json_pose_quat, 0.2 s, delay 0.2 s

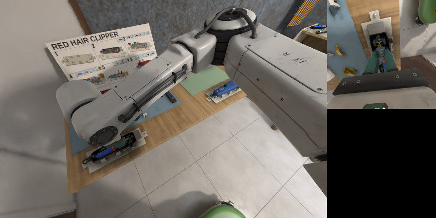R 710 239 903, -1 0 -100, -100 -3 1, 23. Base. Head -28 54. Camera 507 161 1305, 51 -27 -81, -47 -88 0
{"arm": {"position": [0.710, 0.239, 0.903], "rotation": [0.002, 0.717, -0.698, -0.002], "gripper": 0.023}, "base": [0.000, 0.000, 0.000], "head": [-0.488, 0.950]}

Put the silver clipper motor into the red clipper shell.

{"arm": {"position": [0.710, 0.238, 0.899], "rotation": [0.000, 0.717, -0.697, -0.002], "gripper": 0.019}}
